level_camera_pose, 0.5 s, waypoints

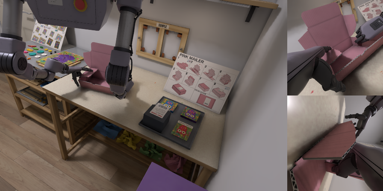R -116 642 1050, 14 52 85, -98 -3 19, 0, tips 11 39 124, 21 50 125, 5 51 125, -12 43 56, -28 40 51. L -345 623 1017, 35 93 13, -48 29 -83, 96, tips 15 0 125, 30 -139 102, 5 -148 107, -11 -39 66, -27 -37 59. Base. Camera 676, 7 56 82, 99 -12 0
R471660513514552585402497519000t500500500i500500500m500500500r500500500l500500500 L414656504535593513452529417096t500500500i500500500m500500500r500500500l500500500 B500500500

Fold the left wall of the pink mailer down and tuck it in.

R471662512514552584402497519000t509534482i498478489m500487493 L415655503547588506452531418096m500510508
